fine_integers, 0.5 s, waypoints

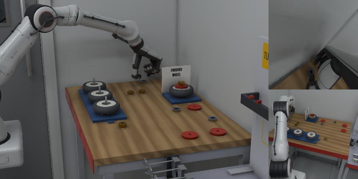R 772 336 22, -6 10 -99, 90 43 -1, 22, tips 24 36 155, 24 98 156, 9 61 106, -14 57 94, -30 56 84. Base. Camera 220 -1579 590, 24 92 -30, 97 -26 -2
77218,33574,2181,-16204,-25659,-832,2243,2370,3577,15461,2401,9765,15616,877,6136,10557,-1390,5725,9360,-3006,5573,8424,0,0,0

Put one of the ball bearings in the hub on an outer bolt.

77163,33580,478,-16210,-25663,-846,2231,2362,3614,15439,2403,9770,15611,879,6138,10488,-1398,5725,9378,-2965,5583,8377,1,4,0
